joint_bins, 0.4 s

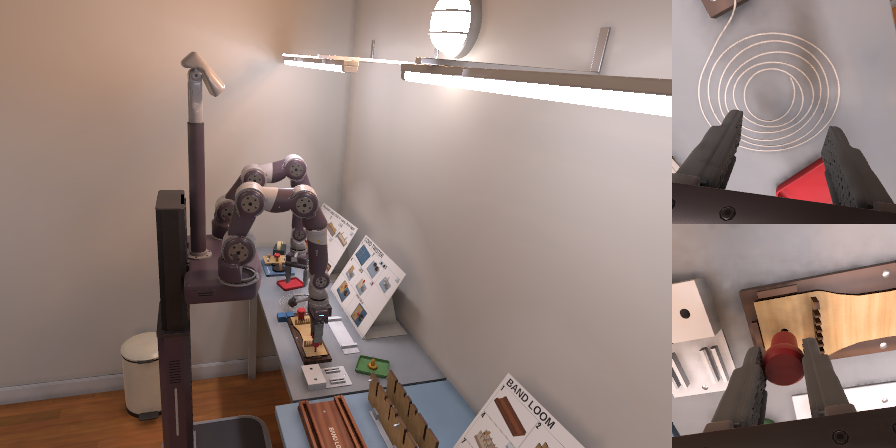R joints 8 12 66 95 -2 6 -6, 326 -227 87, 1 -1 -100, -1 100 -1, 33. L joints -3 36 26 118 -10 0 68, 344 175 100, 0 0 -100, -82 57 0, 68. Torso joints 818. Base. Camera -86 -1591 992, 30 90 -32, 95 -29 7

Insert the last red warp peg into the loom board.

128 134 130 123 127 125 129 0 128 128 128 128 128 128 128 185 128 128 128 128
